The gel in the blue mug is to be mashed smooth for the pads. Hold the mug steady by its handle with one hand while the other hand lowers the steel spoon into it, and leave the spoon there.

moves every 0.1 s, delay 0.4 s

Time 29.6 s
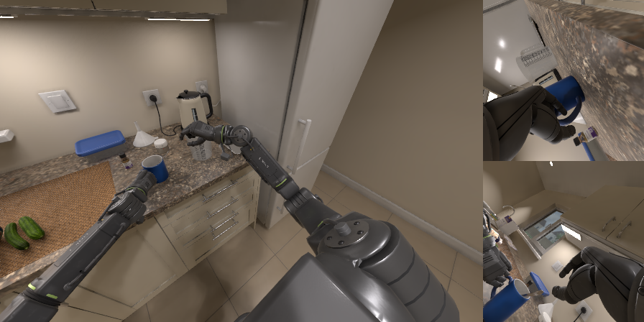C540 R447576368424562522437423498009t512524604i513555606m506536562r492534555l482533550e544605321 L398613356423533554443500418012t513477604i513442605m506464558r491466551l482466546e402593241

L525488475e494503489
L527486470l500500501e494505486
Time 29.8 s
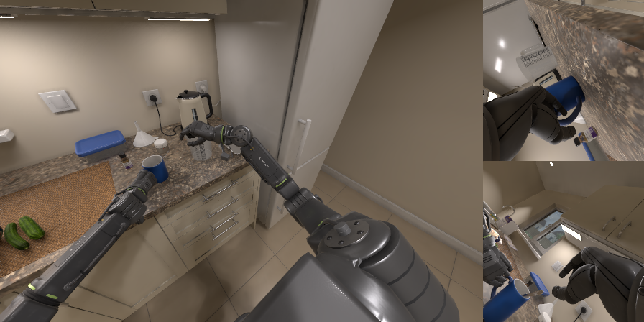C540 R447576368424562522437423498009t512524604i513555606m506536562r492534555l482533550e544605321 L398613356423533554443500418012t513478604i513443605m506464561r491466554l482467549e402593241

L526486468e494505485
L522487468e494505486
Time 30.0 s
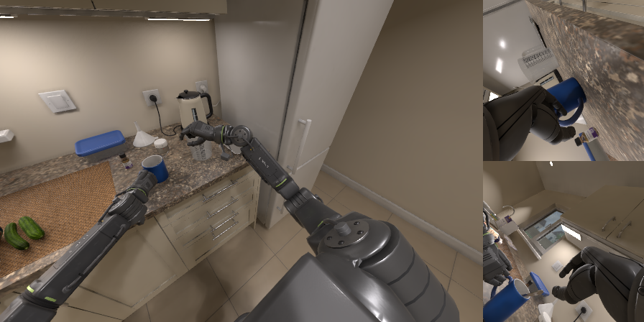C540 R447576368424562522437423498009t512524604i513555606m506536562r492534555l482533550e544605321 L400612354423533554443500418013t512478604i513443605m506463562r491466555l482467549e401594240

L517490472e495504488
L512492477e496503490
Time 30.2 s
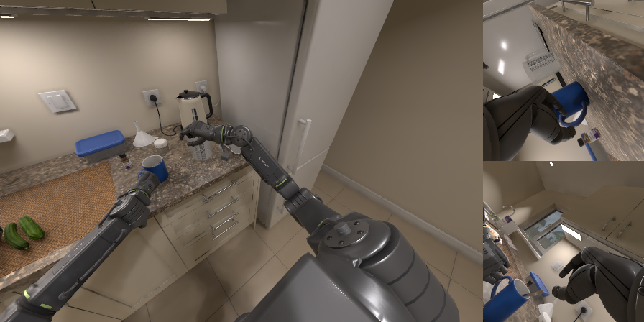C540 R447576368424562522437423498009t512524604i513555606m506536562r492534555l482533550e544605321 L404610351423533554443500418013t512478604i513443605m506463562r491466556l482467549e400594238

L507495486e498502494
Le499501498
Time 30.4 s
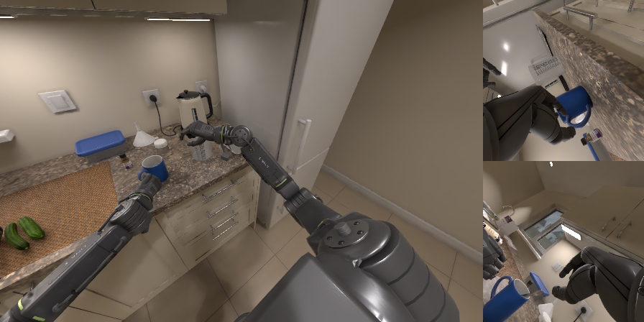C540 R447576368424562522437423498009t512524604i513555606m506536562r492534555l482533550e544605321 L409608346423533554442500418013t512478604i513443605m506463562r491466556l482467550e399595235

hold
hold
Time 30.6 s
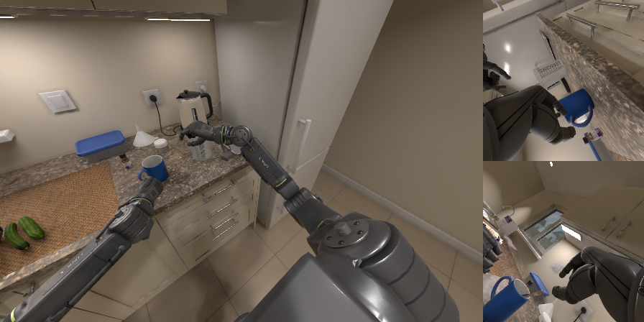C540 R447576368424562522437423498009t512524604i513555606m506536562r492534555l482533550e544605321 L413606340423533554442500418013t512478604i513443605m506463562r491466556l482467550e398596233

hold
hold
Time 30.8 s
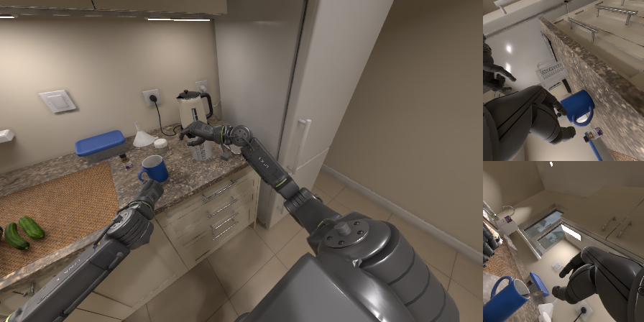C540 R447576369424562522437423498009t512524604i513555606m506536562r492534555l482533550e544605322 L414605338423533554442500418013t512478604i513443605m506463562r491466556l482467550e397596231

hold
hold
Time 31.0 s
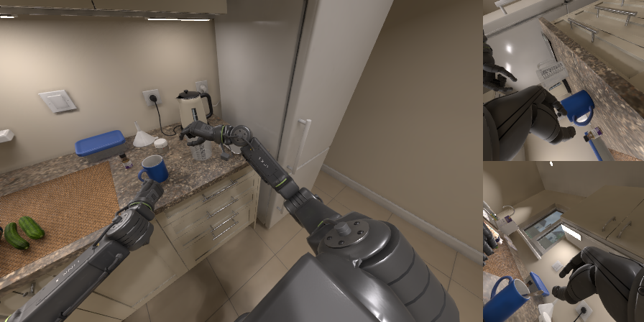C540 R447576369424562522436423498009t512524604i513555606m506536562r492534555l482533550e544605322 L414604337423533554443500418013t512478604i513443605m506463562r491466556l482467550e397596231

hold
hold
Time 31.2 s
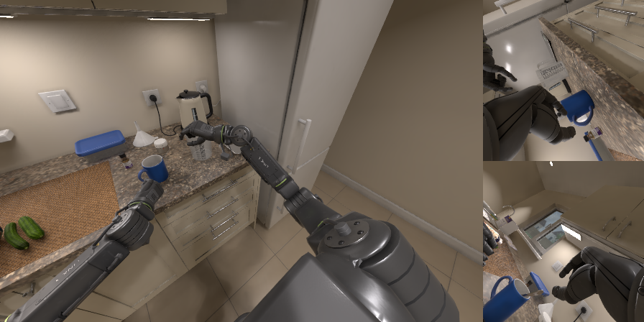C540 R447576369424562522436423498009t512524604i513555606m506536562r492534555l482533550e544605321 L414604337423533554443500418013t512478604i513443605m506463562r491466556l482467550e397596231

L500499498
hold
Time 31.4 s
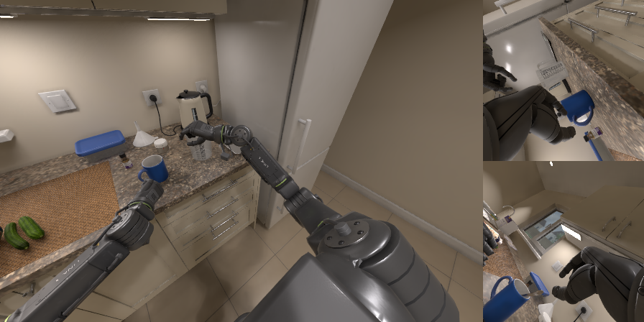C540 R447576369424562522437423498009t512524604i513555606m506536562r492534555l482533550e544605322 L414604337423533554443500418013t512478604i513443605m506463562r491466556l482467550e397596231

hold
hold
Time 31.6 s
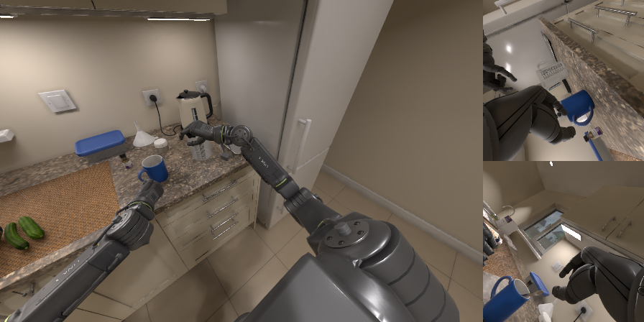C540 R447576369424562522436423498009t512524604i513555606m506536562r492534555l482533550e544605322 L414604337423533554443500418013t512478604i513443605m506463562r491466556l482467550e397596231

hold
hold
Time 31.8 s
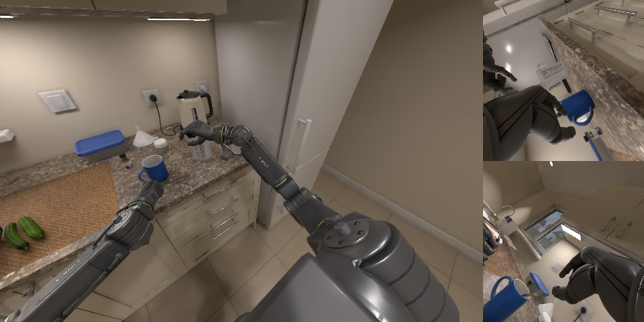C540 R447576369424562522436423498009t512524604i513555606m506536562r492534555l482533550e544605322 L414604337423533554443500418013t512478604i513443605m506463562r491466556l482467550e397596231

hold
hold
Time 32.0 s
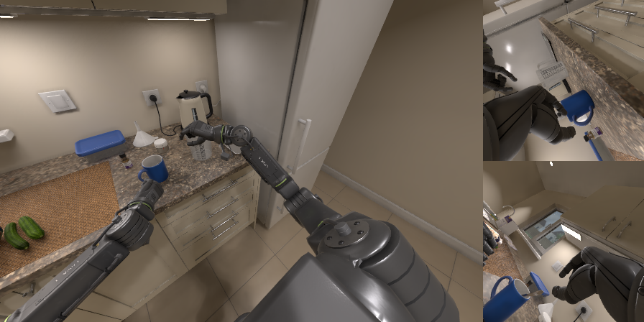C540 R447576369424562522436423498009t512524604i513555606m506536562r492534555l482533550e544605322 L414604337423533554443500418013t512478604i513443605m506463562r491466556l482467550e397596231

hold
hold
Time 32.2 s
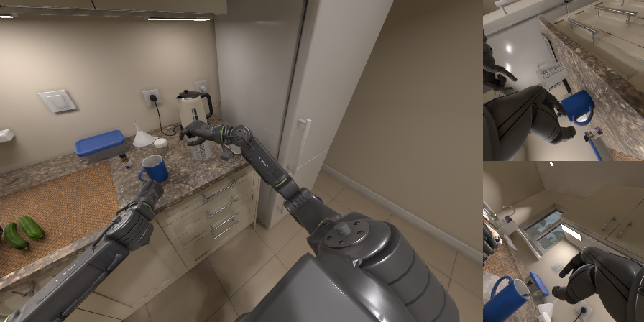C540 R447576369424562522436423498009t512524604i513555606m506536562r492534555l482533550e544605322 L414604337423533554443500418013t512478604i513443605m506463562r491466556l482467550e397596231

hold
hold
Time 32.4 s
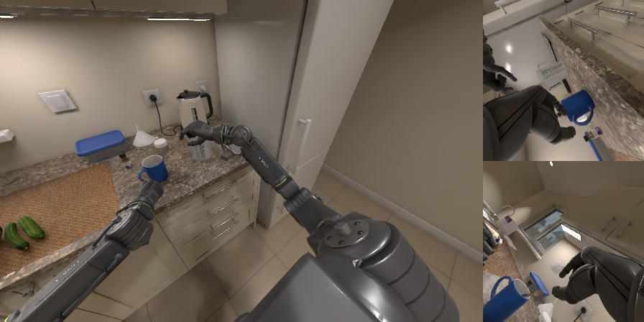C540 R447576369424562522436423498009t512524604i513555606m506536562r492534555l482533550e544605322 L414604337423533554443500418013t512478604i513443605m506463562r491466556l482467550e397596231

done
